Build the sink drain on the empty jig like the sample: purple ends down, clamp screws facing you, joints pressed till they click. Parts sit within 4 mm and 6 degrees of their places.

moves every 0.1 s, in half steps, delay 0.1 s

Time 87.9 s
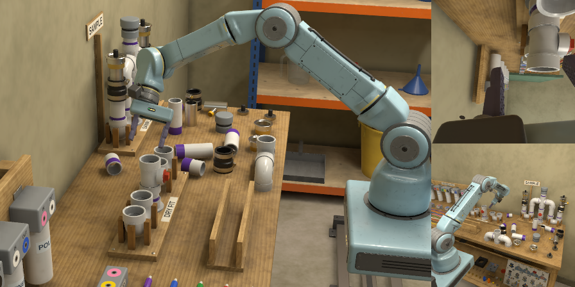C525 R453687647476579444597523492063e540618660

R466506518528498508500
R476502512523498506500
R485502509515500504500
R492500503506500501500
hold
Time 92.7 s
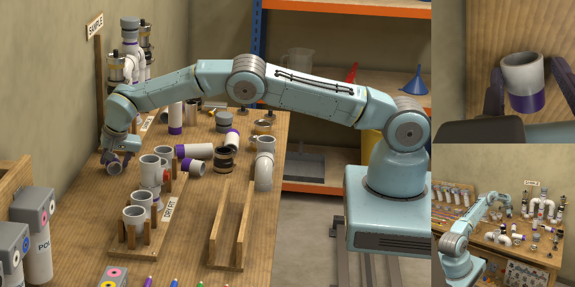C525 R431722685469593518593526527051e524651661

hold
R500500500500500500500
hold
hold
hold
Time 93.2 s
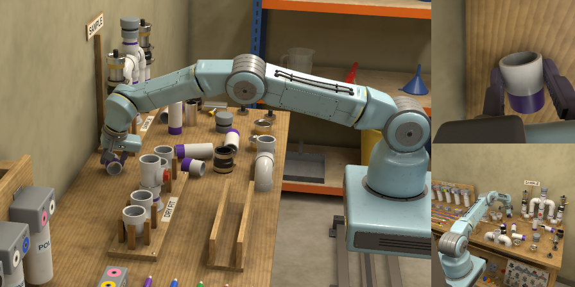C525 R431722685469593518593526526040e524651661

R500494500
R500466500500498502500
R502434498503494504500
R513420492508488509500
R526422484512482512500
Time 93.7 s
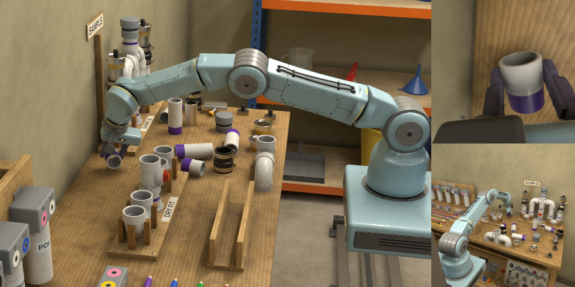C525 R432712685466592519591528530040e527640659

R535424480515476516500
R539430479515472516500
R539438477515470516500
R535442478515470516500
R531450479513470516500
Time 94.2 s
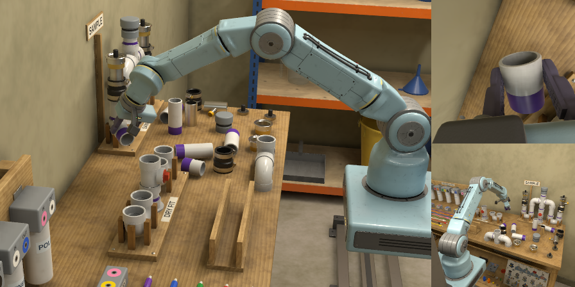C525 R441693679448583520576535555040e541614655

R531454479513468516500
R531458477511468516500
R528460475511468518500
R528464473511470518500
R528468471511470518500
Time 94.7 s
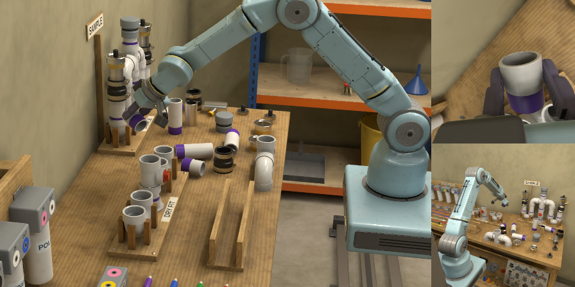C525 R450681673430571511550537579040e554600660

R528472471509468519500
R528476471509468519500
R527478469507470519500
R529482465507468519500
R527484467508468521500
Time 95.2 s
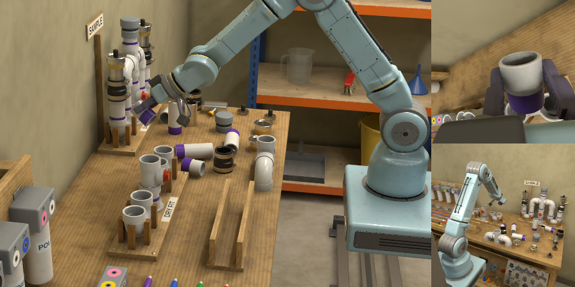C525 R457675664418557494518535592040e563594670

R525486465506470521500
R526488463504470522500e512496520
R526492463504470524500e507500517
R526494461502470526500
R524494464502472524500
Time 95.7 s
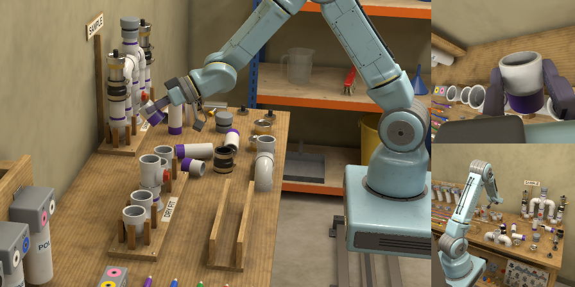C525 R465672654413540472483530594040e566594676

R524494464502474526500
R524498462500474526500
R524498462498474527500
R524496460497472529500
R522496460495474529500
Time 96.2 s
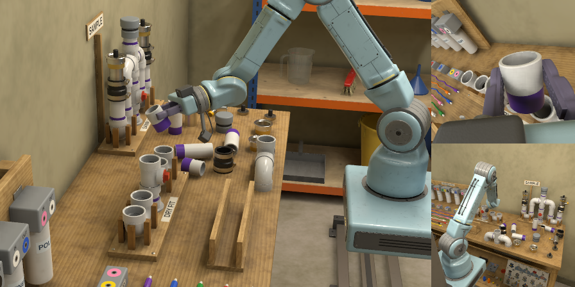C525 R471670644415518450454521586040e562598682

R519496456495476529500
R515496457493478530500
R509498456490478528500
R497504458490478528500
R483506460489478530500
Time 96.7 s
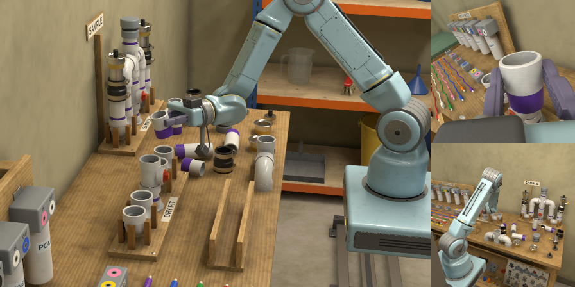C525 R475669632427493432432510572040e553608688

R479514471488482526500
R482524479491486522500
R490530488494492513500
R493532493
R497524496
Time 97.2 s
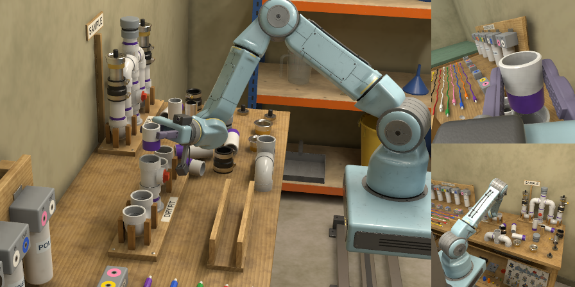C525 R471675625440474424422501562040e542624691

R500510498500500500500
R500502502
hold
hold
R498504500
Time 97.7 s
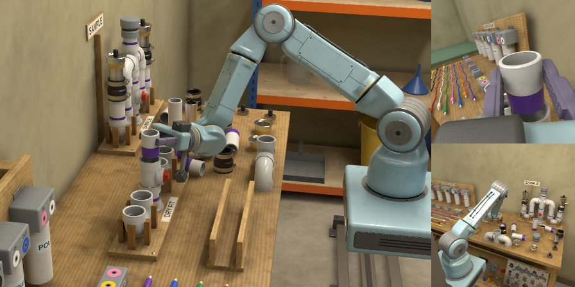C525 R470677625440474424422501562040e541626691

R498510500
R498514500
R498512500
R500514500500500498500
R500516500
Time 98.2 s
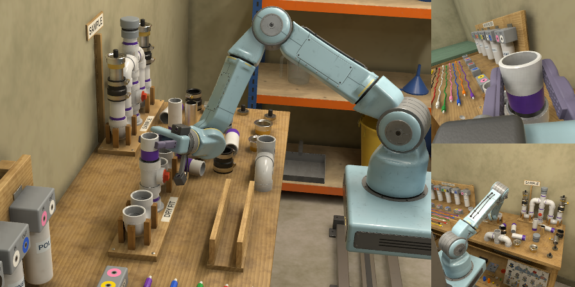C525 R470680625440474424422501562040e539628691

R500518500
R500518500
R500518500
R500518502500500498500
R500518502499500494500
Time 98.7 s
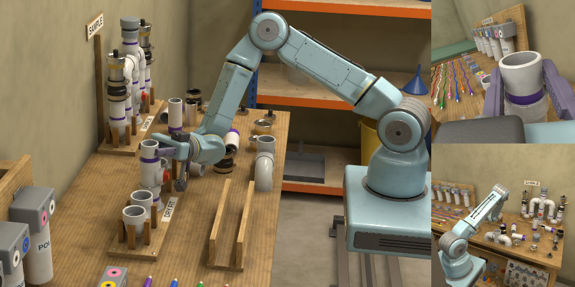C525 R470685625440474424422501562040e538632692

R499524504500500490500
R499530504500500488500
R499534504
R499536504502502486500
hold
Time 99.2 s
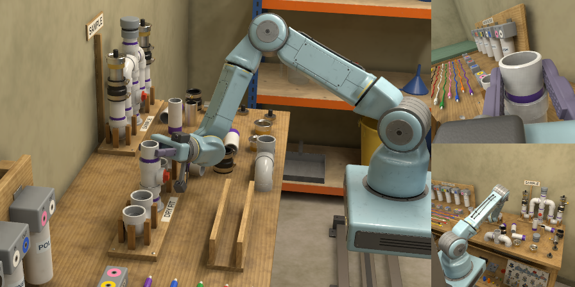C525 R470685625440474424421501562040e537632692

R499534506
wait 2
R499526504500500490500
R498516502501500494500
R500506502499500496500
R500500502500500498500
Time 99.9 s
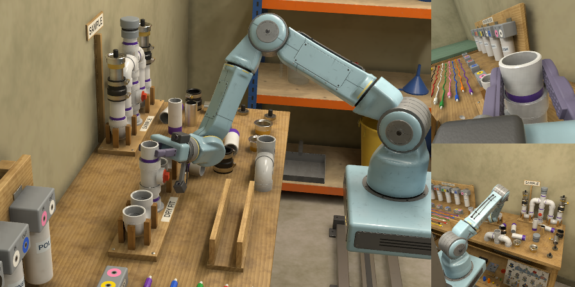C525 R470685625440474424421501562040e538632692

R500498500500500500500
hold
hold
R500498500500500500518
hold
hold
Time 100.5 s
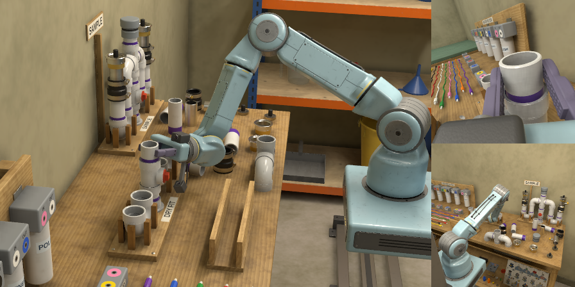C525 R470685625440474424421501562050e538632692

hold
hold
R502502502
R507504507
R520512523504502499500e507490507
R531516537512506500500
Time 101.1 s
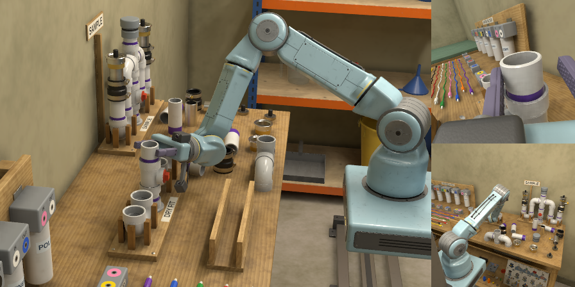C525 R471685626440474424422501562058e539631693

R529516538522512500500
R522516533530516499500
R519510527534516498500
R517506530534516498500
R515504530536516496500
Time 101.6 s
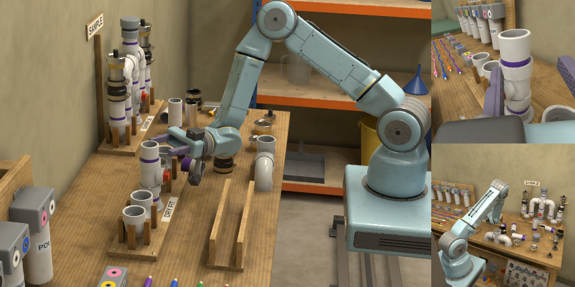C525 R478689636430493429430485570058e545618690

R515502530536516496500
R517498530536514496500
R517500530536514494500
R515500532536514494500
R515500532536512494500
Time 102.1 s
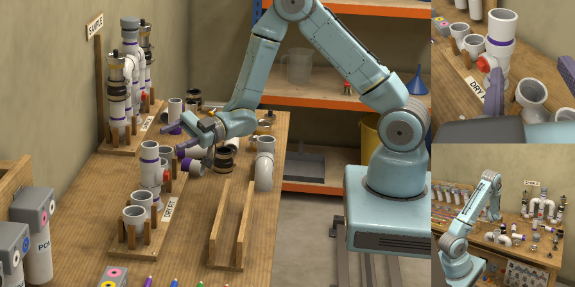C525 R483689644421519441439464571058e555603680

R518500534537512492500
R520500533537512490500
R518502536535510490500
R518504536535510488500
R520502535536510486500
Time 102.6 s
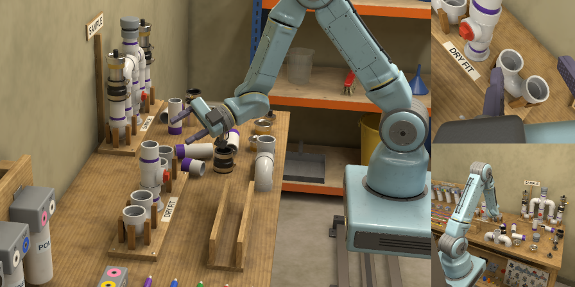C525 R488689654418542460442447562058e564593670

R522502537536510486500
R521504539534508484500
R521504539534508482500
R525502542534508482500
R527502542533506480500
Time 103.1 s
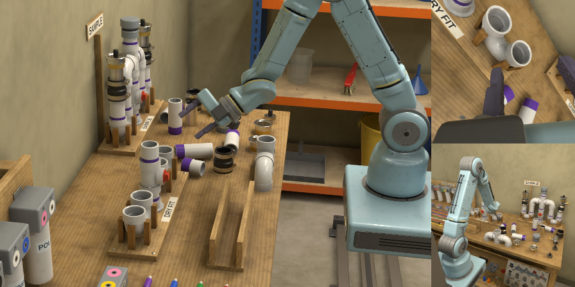C525 R494690664424563484438438548058e573587662

R526502544533506478500
R528502546531504477500
R531504550528504473500
R533504551526504471500
R535506553525502469500
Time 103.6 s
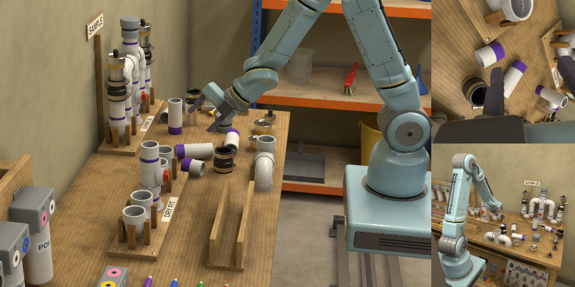C525 R502690677440580508426442533058e579584659

R536506557523500470500
R538510560521498468500
R543514562517496467500
R545522563514494465500
R545532563512492464500
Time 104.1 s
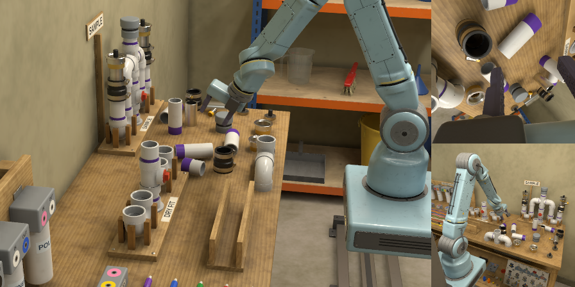C525 R513693693466591523410461522058e580584670

R543546562508490464500
R542558560505488467500
R533564549504486473500
R523562539503488479500e454534526
R512548524500494490500e462528514
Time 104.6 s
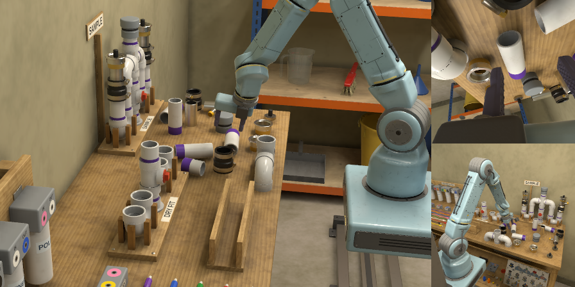C525 R524708709492596527401489509058e570592681

R504532513
R501516508
hold
hold
R500502500
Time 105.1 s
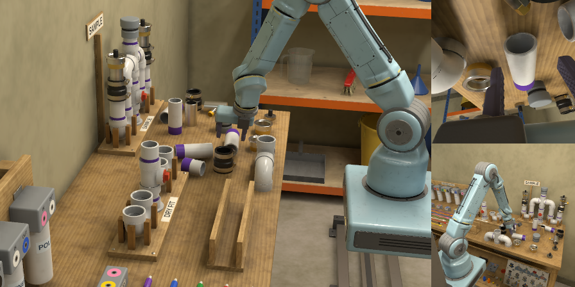C525 R525714712494596527401491508058e566595682

R499512504
R499528508
R498546512
R496554515
R492540512
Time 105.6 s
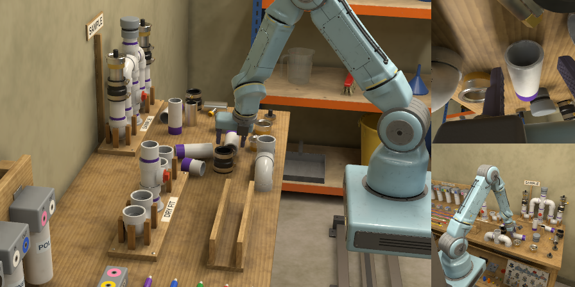C525 R525723714494596527401492508058e559601683

R491520506
hold
hold
hold
R500500500498500500468
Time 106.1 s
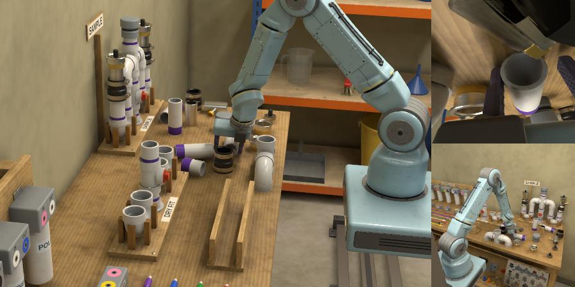C525 R523725715494596527401491508058e556603683

hold
R500500500500500500500
hold
R500500500
hold
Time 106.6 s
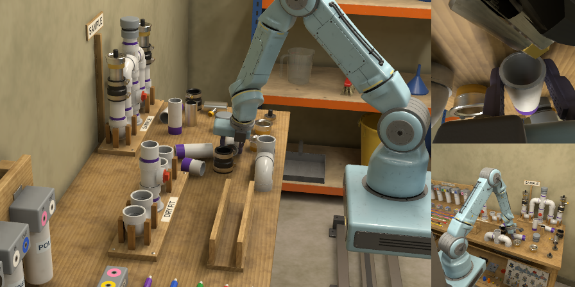C525 R523725715494596526401491508040e557603684

R500488500
R500456500
R501428494499502504500
R504414477494506513500
R506420452489510520500
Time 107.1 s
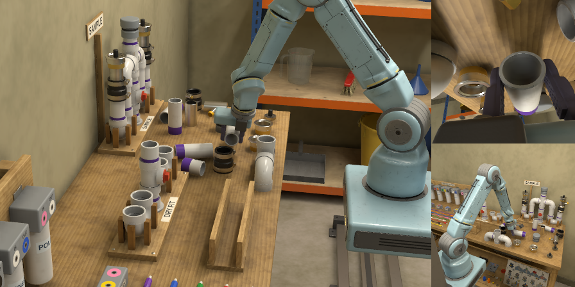C525 R524712713490596525401487510040e569594684

R512442425484512525500
R509462409482514525500
R496472405480516526500
R485474407480518526500
R477476413478518524500
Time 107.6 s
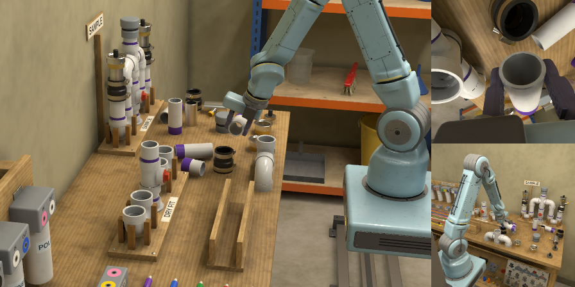C525 R524701689469594512410467528040e582584674

R472476415478518524500
R469476422478520524500
R466476420478520524500
R467476424477520522500
R465478425477518520500
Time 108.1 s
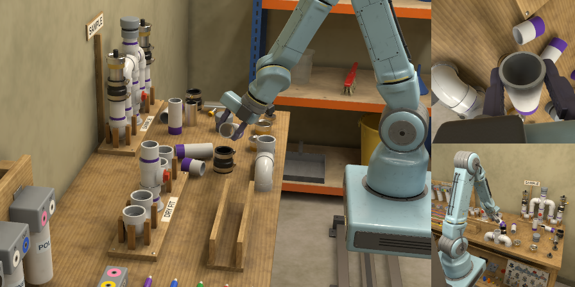C525 R515694667450586500426457551040e585581665

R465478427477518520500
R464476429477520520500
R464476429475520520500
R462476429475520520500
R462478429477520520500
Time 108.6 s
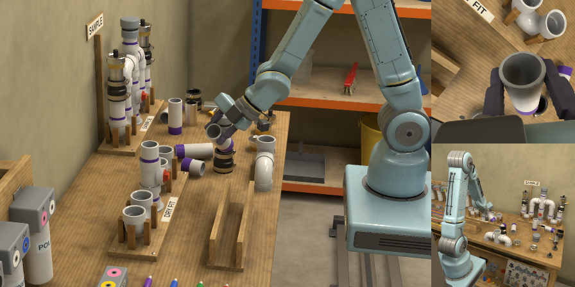C525 R505688648433574492446459573040e583582655

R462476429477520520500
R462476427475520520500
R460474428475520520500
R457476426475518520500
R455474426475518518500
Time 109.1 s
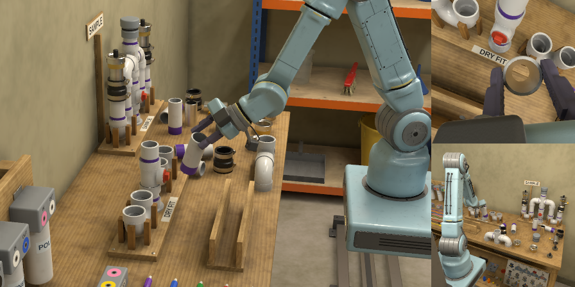C525 R494681628419558491469470590024e579584645

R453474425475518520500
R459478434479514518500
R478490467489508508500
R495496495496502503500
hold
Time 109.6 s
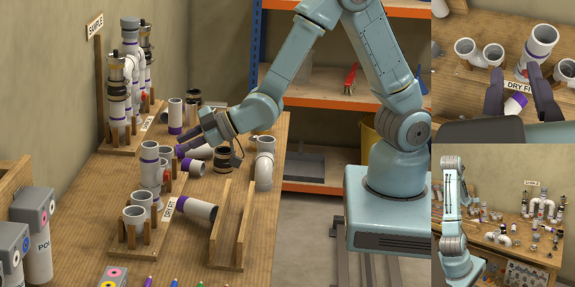C525 R486676615412547492481481596026e575587638

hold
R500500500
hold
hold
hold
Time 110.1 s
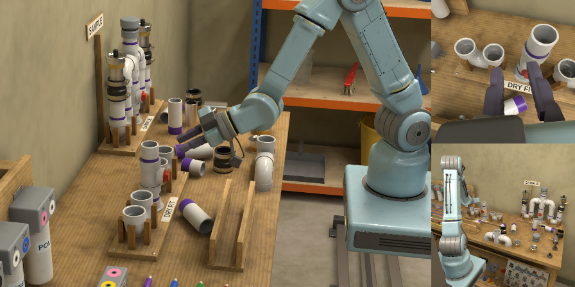C525 R486676615412547492481481596026e575587638

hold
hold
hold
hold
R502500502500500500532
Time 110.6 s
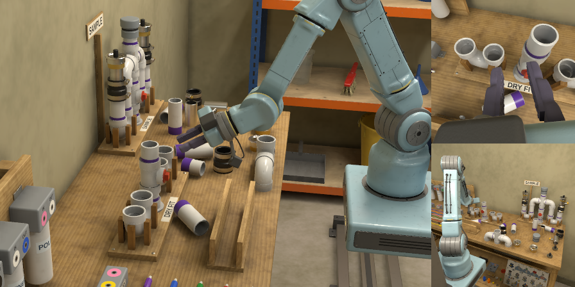C525 R486676615412547492481481596026e575587638

R508496513
R513494530
R506500558497504494500
R495506580494506487500
R490512597491508481500
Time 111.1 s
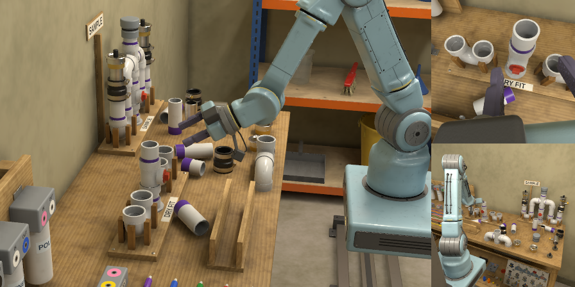C525 R487677627414551493482484597058e577585645

R489514603490510477500
R489514607490510477500
R489512607490512477500
R490514609492514475500
R489514605491514473500
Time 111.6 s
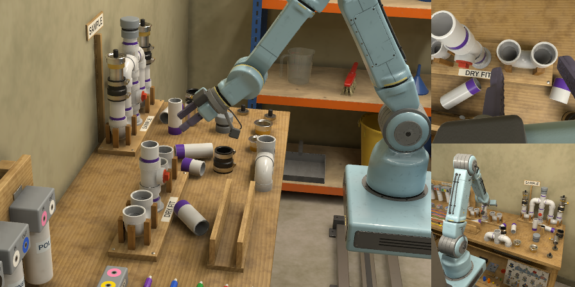C525 R484680656427568496491496600058e576585662

R489514605491516473500
R488514608491516473500
R489516605492516475500
R489516607494518475500
R489514607494518475500
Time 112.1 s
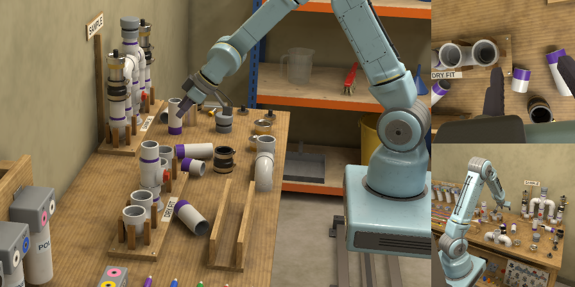C525 R481684685445584500507504600058e572590680

R489514607496518474500
R491516607496518474500
R489518603496518474500
R489518605498520476500
R491518605498518478500
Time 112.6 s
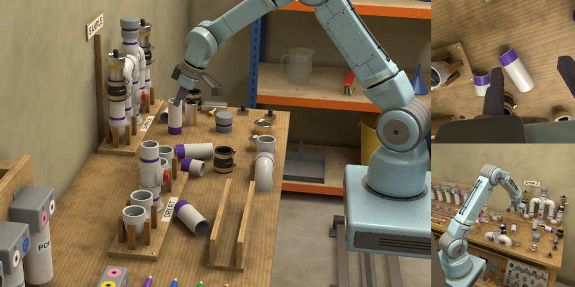C525 R478689715467594504525505597058e562601690

R489520605499518480500
R489524603501516482500
R490524587501512484500
R491524570500510488500
R492524550
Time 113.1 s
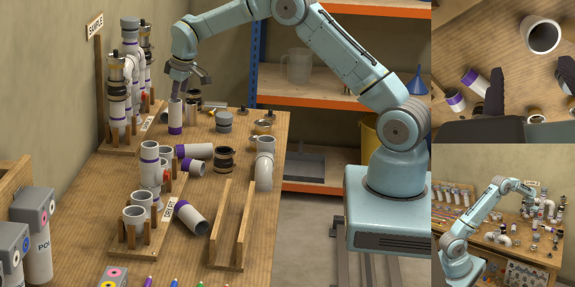C525 R476695740484598507538500592058e552617700

R493520530
R496510513
R498504502
hold
hold
R498514500
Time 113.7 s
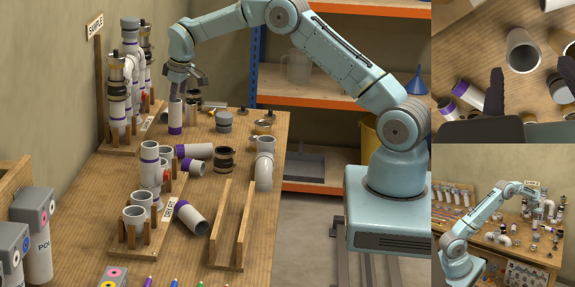C525 R475698744484598507539500592058e550621703

R496528503
R494540503
R494540503
R497532505
R499516508
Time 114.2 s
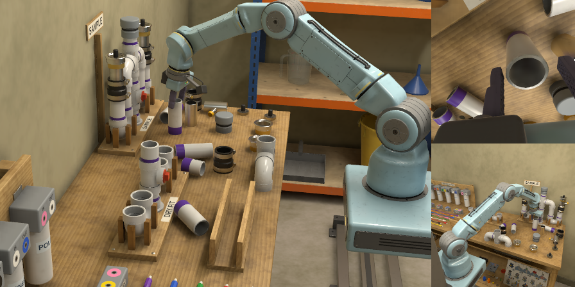C525 R474706745484598507539500592058e548626705

R501506506
R500502502
hold
hold
R500500500500500500468
hold
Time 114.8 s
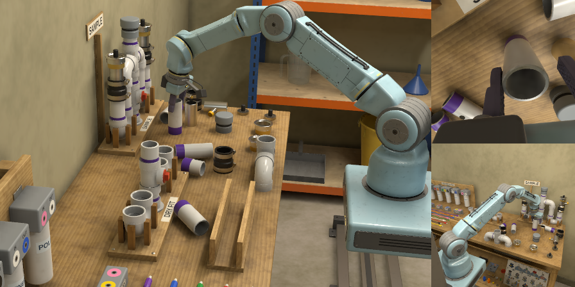C525 R474707746484598507539500592058e548626705

hold
hold
hold
hold
hold
